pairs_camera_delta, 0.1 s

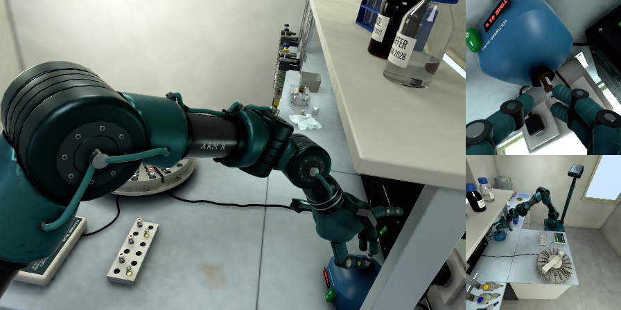R 248 187 672, 56 72 41, 58 -69 43, 17, tips 0 -19 144, 35 102 129, 12 17 146, -12 15 146, -35 102 129. Camera 1525, 11 -83 -55

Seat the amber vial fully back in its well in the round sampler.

position x=+6 y=+0 z=+1 rotation rx=-1.6 ry=-1.6 rz=-1.5 grip=+1 thumb thumb_x=+0 thumb_y=+0 thumb_z=+0 index index_x=+0 index_y=+0 index_z=+0 middle middle_x=+0 middle_y=+1 middle_z=+0 ring ring_x=+0 ring_y=+1 ring_z=+0 little little_x=+0 little_y=+0 little_z=+0
